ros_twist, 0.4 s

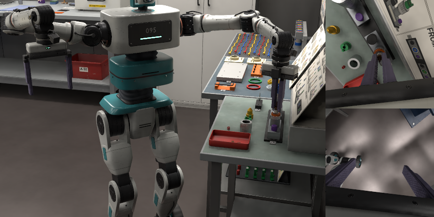R 342 -487 246, 0 0 -100, 0 -100 0, 128. L 608 321 126, 0 0 -100, 89 45 0, 12. Base. Camera 1883 -815 771, -83 42 -37, 45 89 -1

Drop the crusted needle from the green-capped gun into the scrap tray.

right_twist: {linear: {x: 0.000, y: 0.000, z: 0.000}, angular: {x: 0.00, y: 0.00, z: 0.00}}
right_gripper: {position: 0.128}
left_twist: {linear: {x: -0.007, y: -0.039, z: 0.071}, angular: {x: -0.12, y: -0.04, z: -0.07}}
left_gripper: {position: 0.000}
cmd_vel: {linear: {x: 0.000, y: 0.000}, angular: {z: 0.000}}
